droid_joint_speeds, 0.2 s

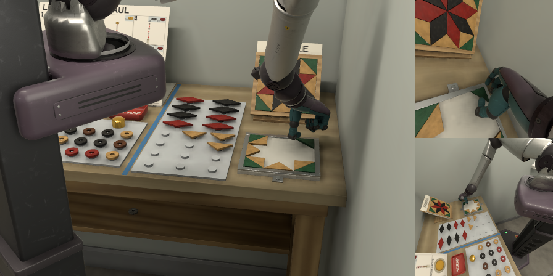R joints 35 83 37 93 26 -35 -62, 605 -35 23, 5 -1 -100, 99 -11 5, 22, tips 17 22 106, 17 73 108, 6 43 71, -10 41 64, -22 39 58. Torso joints 901. Base. Camera -315 -735 608, 57 68 -46, 76 -65 0

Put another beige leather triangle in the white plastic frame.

[0.20, -0.02, 0.03, 0.50, -0.62, 0.10, -0.15, 0.77, 0.000, 0.000, 0.000, 0.000, 0.000, 0.000, 0.000, 0.000, 0.009, 0.000, 0.004, 0.006, -0.002, 0.000, 0.008, -0.002, 0.000, 0.000, 0.00]
